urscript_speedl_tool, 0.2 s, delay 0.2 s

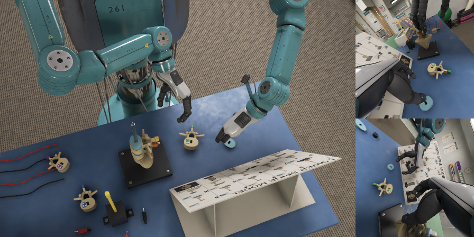R -6 968 564, -25 91 -32, 79 1 -61, 63, tips 15 8 125, 24 86 125, 6 86 125. L 166 1062 535, -17 97 15, 68 0 74, 32, tips 15 -15 125, 15 -79 125, 6 -43 75. Base. Camera 1151, 1 87 48, 100 -1 0

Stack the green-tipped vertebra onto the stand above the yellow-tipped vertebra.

speedl(in_tool([0.077, 0.085, 0.131, -0.33, -0.24, -0.59]), a=5) # right
rq_move(88) # right
set_thumb([0.000, 0.000, 0.000]) # right
set_index([0.000, 0.000, 0.000]) # right
set_middle([0.000, 0.000, 0.000]) # right
speedl(in_tool([-0.050, 0.025, 0.025, 0.02, 0.14, -0.09]), a=5) # left
rq_move(170) # left
set_thumb([0.000, 0.000, 0.000]) # left
set_index([0.000, 0.000, 0.000]) # left
set_middle([0.000, 0.000, 0.000]) # left
set_base([0.000, 0.000, 0.00])
